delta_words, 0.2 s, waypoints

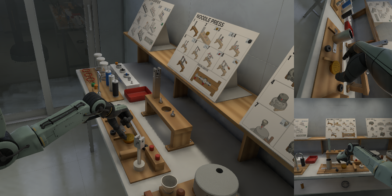R -82 687 926, 47 88 -4, 13 -3 99, 40, tips 20 15 149, 20 97 150, 8 52 89, -14 48 80. Camera 746, 1 49 87, 100 -2 0

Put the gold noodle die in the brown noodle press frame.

R down 1 tipaway 0 open 7t500496500i500505500m500500500r500500500
